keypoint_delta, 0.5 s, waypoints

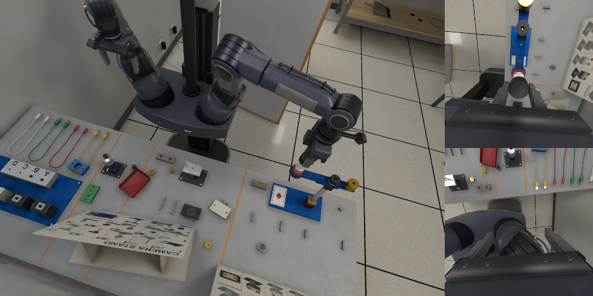R -334 648 755, 0 100 0, -95 0 30, 110. L 316 654 384, -2 100 0, -29 0 -96, 40. Base. Camera 1002, 6 85 53, 100 -7 0

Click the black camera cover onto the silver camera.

R500500500 L474532507539498494536497486 B500500500
